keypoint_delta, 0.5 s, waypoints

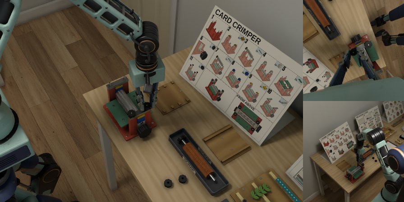R -9 962 754, 0 100 0, -95 0 -31, 24. Base. Camera 1104, 0 78 62, 100 -1 0

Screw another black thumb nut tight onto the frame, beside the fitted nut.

R501500499477500478526500526 B500500500
